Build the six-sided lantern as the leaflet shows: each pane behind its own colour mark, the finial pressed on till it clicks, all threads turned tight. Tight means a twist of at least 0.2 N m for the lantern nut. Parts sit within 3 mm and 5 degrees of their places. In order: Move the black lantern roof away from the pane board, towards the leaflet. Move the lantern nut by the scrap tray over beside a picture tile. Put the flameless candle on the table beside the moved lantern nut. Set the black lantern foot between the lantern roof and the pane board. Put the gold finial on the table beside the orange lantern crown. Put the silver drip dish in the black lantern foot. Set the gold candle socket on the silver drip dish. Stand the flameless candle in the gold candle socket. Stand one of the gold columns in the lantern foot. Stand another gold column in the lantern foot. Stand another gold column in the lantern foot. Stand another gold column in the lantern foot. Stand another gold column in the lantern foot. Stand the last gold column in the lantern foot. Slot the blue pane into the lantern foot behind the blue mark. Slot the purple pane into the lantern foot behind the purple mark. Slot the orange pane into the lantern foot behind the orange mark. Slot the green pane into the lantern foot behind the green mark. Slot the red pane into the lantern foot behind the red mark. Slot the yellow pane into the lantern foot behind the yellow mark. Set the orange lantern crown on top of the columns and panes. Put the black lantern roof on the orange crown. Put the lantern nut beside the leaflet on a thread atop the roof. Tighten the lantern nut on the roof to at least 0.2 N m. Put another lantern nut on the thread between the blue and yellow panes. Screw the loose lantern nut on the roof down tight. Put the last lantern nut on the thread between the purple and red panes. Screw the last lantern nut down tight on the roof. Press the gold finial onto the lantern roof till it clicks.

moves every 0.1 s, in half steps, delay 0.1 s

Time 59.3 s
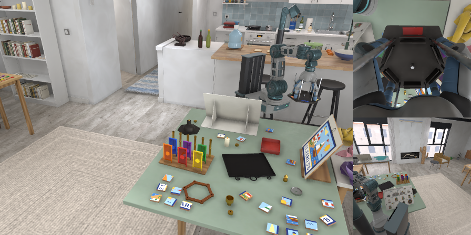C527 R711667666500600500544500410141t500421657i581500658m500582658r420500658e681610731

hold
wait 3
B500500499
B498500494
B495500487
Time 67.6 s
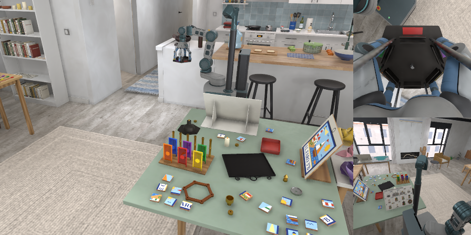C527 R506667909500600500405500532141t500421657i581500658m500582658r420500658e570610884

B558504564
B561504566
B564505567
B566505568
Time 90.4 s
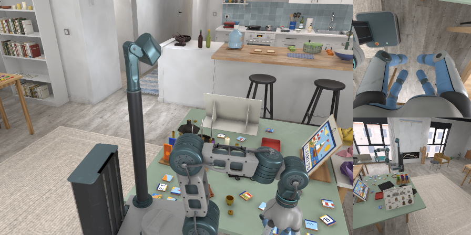C527 R584680400500600500556500417038t500472657i528500657m500529658r472500657e513610412

B545503545
B541502541
B537502537
B533501532
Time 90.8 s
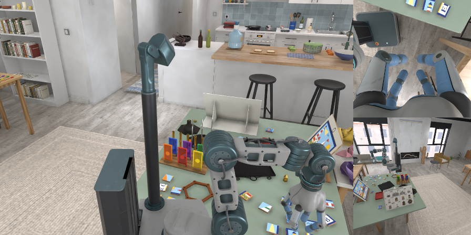C527 R606680415500600500567500426038t500472657i528500657m500529658r472500657e534610417

R499500498 B529501528
B525501523
B520501519
B516500513
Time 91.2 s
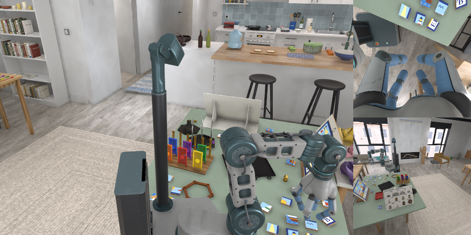C527 R619680426500600500574500432038t500472657i528500657m500529658r472500657e546610422

R498498497 B512500510
B507500507
B503500504
hold
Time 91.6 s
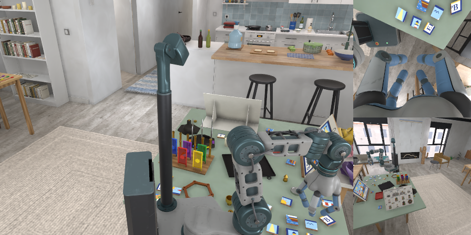C527 R622680428500600500575500434038t500472657i528500657m500529658r472500657e550610423

hold
R507506524 B500500500
R515514553500498500500
R523528579500494500500
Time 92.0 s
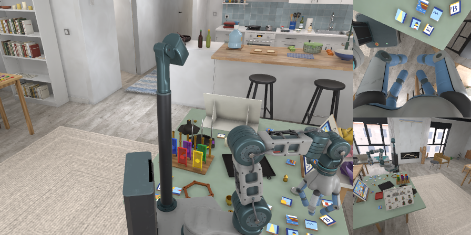C527 R624681433500600500575500434038t500472657i528500657m500529658r472500657e552610424

R526538594500492500500
R525542599500488500500
R527544603500486500500
R529544602502484499500
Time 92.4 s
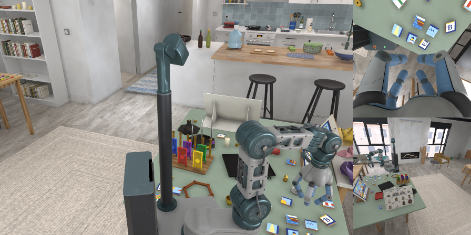C527 R629690454499600499580500440038t500472657i528500657m500529658r472500657e563609432

R529544602502484499500
R527544603502484499500
R527544603502484499500
R529544602502484499500
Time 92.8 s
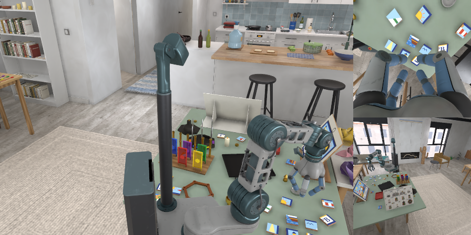C527 R635699476499600499587501450038t500472657i528500657m500529658r472500657e575610445

R529544602502484499500
R529544602501484497500
R529544602501484497500
R529542602503484498500
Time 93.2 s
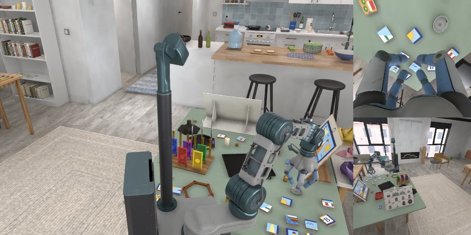C527 R641709498499600499592500460038t500472657i528500657m500529658r472500657e586616461

R529544602502484499500
R530544601502484499500
R529544602502484499500
R529544602503484498500
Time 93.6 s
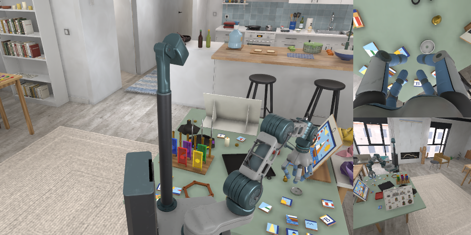C527 R646717517499600499595501470038t500472657i528500657m500529658r472500657e594624473

R528544600502486499500
R528542597501490497500
R528542590501492497500
R520540564
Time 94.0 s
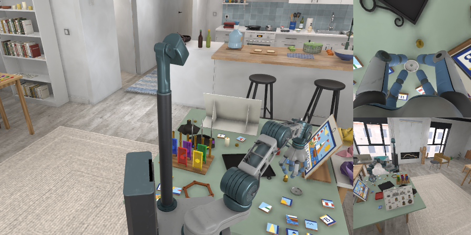C527 R652727540499600499598501480038t500472657i528500657m500529658r472500657e601645493

R512538535
R508522512503500498500
hold
hold
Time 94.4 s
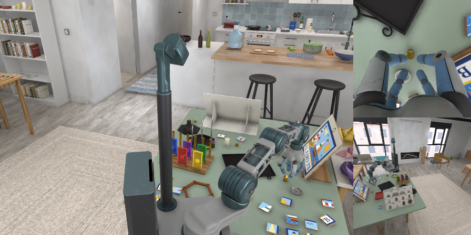C527 R654733545500600500598500480038t500472657i528500657m500529658r472500657e602652497

hold
R488510508
R480522514
R482534512
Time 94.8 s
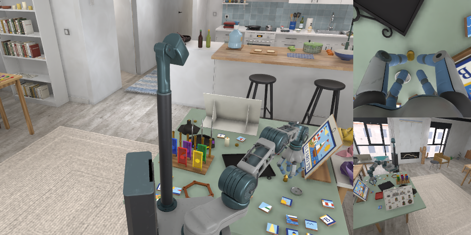C527 R652735546500600500598500480038t500472657i528500657m500529658r472500657e601651498

R492540503
R500540500
R500534500
R500518500
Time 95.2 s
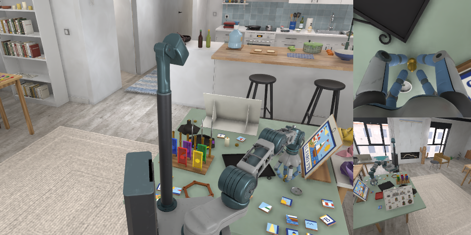C527 R651743547500600500598500480038t500472657i528500657m500529658r472500657e602655499

hold
R502500499
R500500500
Rt500504500i496500500m500495500r505500500
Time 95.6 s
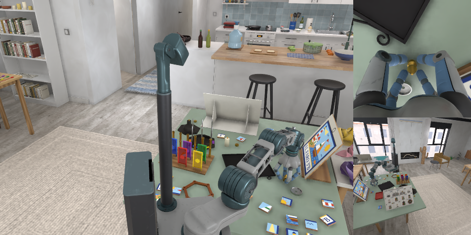C527 R651744547500600500598500480038t500472657i528500657m500529658r472500657e602655499

hold
Rt500504500i496500500m500495500r505500500
Rt500504500i496500500m500495500r505500500
Rt500504500i496500500m500495500r505500500
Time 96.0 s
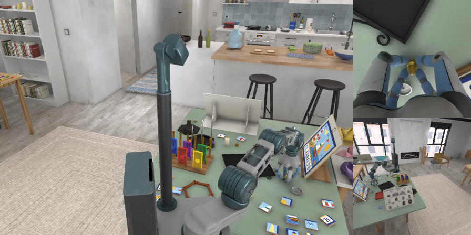C527 R651744547500600500598500480027t500476657i524500657m500523658r477500658e602655499

Rt500504500i496500500m500495500r505500500
Rt500504500i496500500m500495500r505500500
Rt500504500i496500500m500495500r505500500
Rt500504501i496500501m500499500r500500499
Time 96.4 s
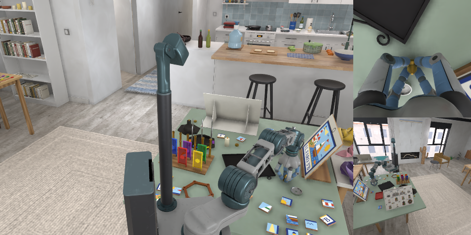C527 R651744547500600500598500480017t500481657i519500657m500518658r482500658e602655499

Rt500502500i496500500
Ri499500500m500498499r502500499
Rt500506497i493500496m500489495r510500496
hold
R500500500i492500496
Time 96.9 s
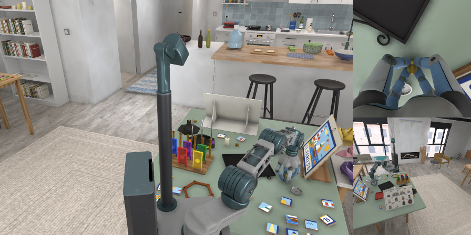C527 R651744547500600500598500480014t500483657i517500657m500516657r484500657e602655499

R497486499t500506497i492500496m500490495r509500496
R492462498t500507497i491500496m500489495r510500496
R473450497t500507496i489500495m500488494r512500495
R443454495500502500500t500508496i488500494m500487493r513500494
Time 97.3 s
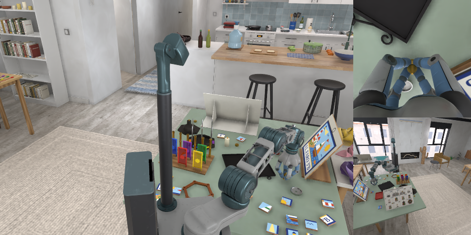C527 R648738546500600500598500480013t500484657i516500657m500516657r484500657e600649498

R416468495500506500500t500509496i487500493m500485493r514500493
R398480493498508501500t500509495i486500492m500484492r515500492
R389488491498510501500t500510495i485500492m500483491r516500491
R387490491498510501500i484500491m500482490r517500490e445446480
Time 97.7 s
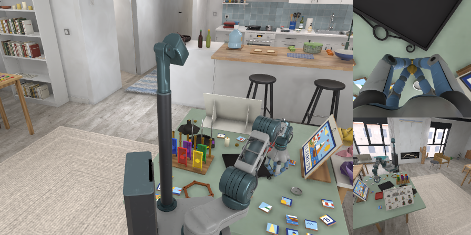C527 R628733545501600500597499475012t500484657i516500657m500515657r485500657e589633495

R387488491501510502500t500511494i483500491m500481490r518500490
R388488489499510503500t500512494i482500490m500480489r519500489
R387490491498510501500t500513493i481500489m500479488r520500488
R385490492498510501500i480500488m500478487r522500487
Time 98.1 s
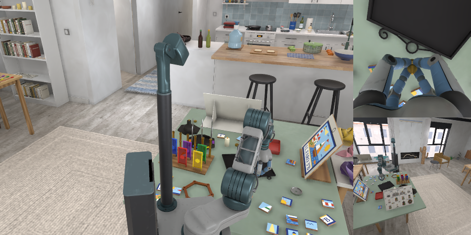C527 R604731543501600500595499467011t500485657i516500657m500515657r485500657e576623490

R387490491499510503500
R389490491499510503500
R388492492498510501500
R388492492498510501500
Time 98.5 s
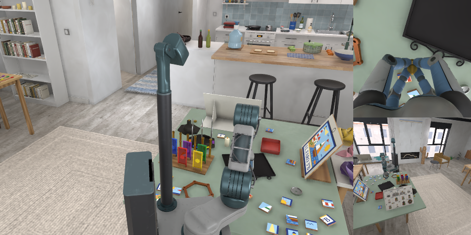C527 R579729541500600500592500460011t500485657i516500656m500515657r485500657e564617487

R397508491498508501500
R412532492500506500500
R436554495500504500500
R464564498
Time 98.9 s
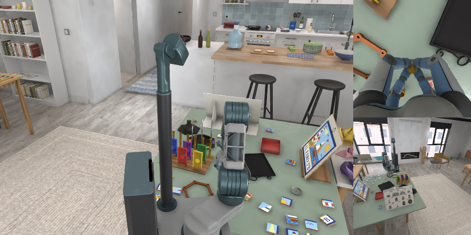C527 R560735540501600500590499456011t500485657i516500656m500515657r485500657e556616491

R486558497
R496538498
R499518498
R500506500
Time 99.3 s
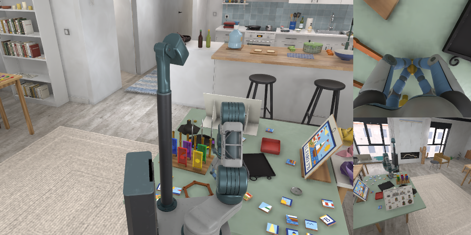C527 R559744539500600500590500456011t500485657i516500656m500515657r485500657e555620497

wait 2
Rt500507497i490500495m500489495r512500494
Rt500500499i501500500m500499500r501500500
Rt500498500i502500500m500502500r498500500
Rt500496500i504500500m500504500r496500500
Rt500490501i510500500m500512500r489500500
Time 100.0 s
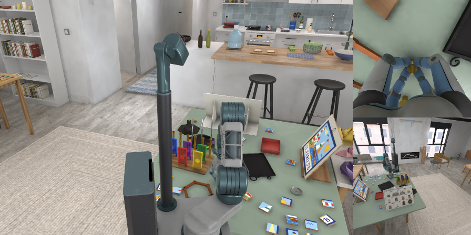C527 R559744539500600500590500456015t500482657i518500657m500517658r483500657e555620497

Rt500488500i512500500m500514499r487500500
Rt500492500i508500500m500510499r491500500
Rt500497500m500503500
R500486500
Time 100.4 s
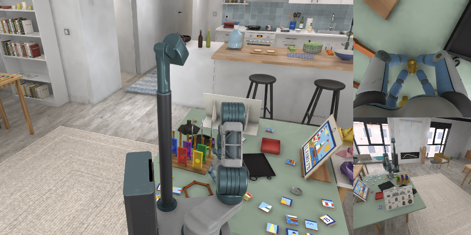C527 R559744539500600500590500456039t500471657i529500657m500529657r471500657e555620497

R500462500
R502436499
R508414497
R524412496t500487500i513500500m500513500r487500500
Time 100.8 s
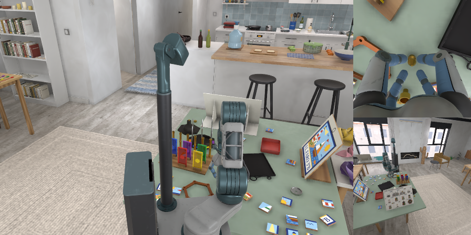C527 R559731539500600501590500456038t500471657i529500657m500529657r471500657e555615488

R549430493498500501500t500481500i519500500m500519500r481500500
R573458489498498501500r484500500
R595486486i509500500
R605506484500498500500t500498500
